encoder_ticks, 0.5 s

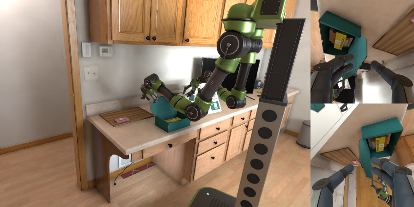R joints 34 -4 120 37 -70 -164, 506 -317 981, 38 59 -72, -85 52 -2, 36, tips 0 -27 146, 12 26 146, -12 26 146. L joints -7 16 99 23 -65 -157, 626 28 986, 5 -61 -79, 100 4 3, 35, tips 0 27 145, 12 -26 147, -12 -26 146. Torso joints 661. Base. Camera -102 1164 1413, 49 -81 -32, -84 -54 5
2437,2003,3410,2466,1249,182,36,0,-27,146,12,26,146,-12,26,146,1966,2228,3172,2309,1307,264,35,0,27,145,12,-26,147,-12,-26,146,661,0,0,2048

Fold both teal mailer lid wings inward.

2445,2010,3399,2490,1242,165,36,0,-27,146,12,26,146,-12,27,146,1965,2232,3170,2305,1302,266,35,0,27,145,12,-27,147,-12,-27,147,661,0,0,2048
